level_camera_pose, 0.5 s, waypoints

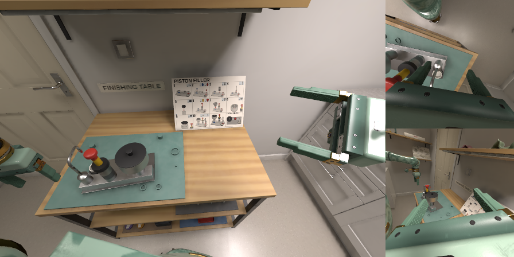R 197 181 214, -87 7 48, 42 -39 82, 110. L -462 407 185, 0 100 1, -98 0 -19, 86. Base. Camera 627, 0 71 70, 100 0 0
R549545303413507548542461582110 L384602296500600501402500481086 B500500500

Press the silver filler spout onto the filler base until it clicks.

R549545304413507548542461582110 L384603294500600500402500481110
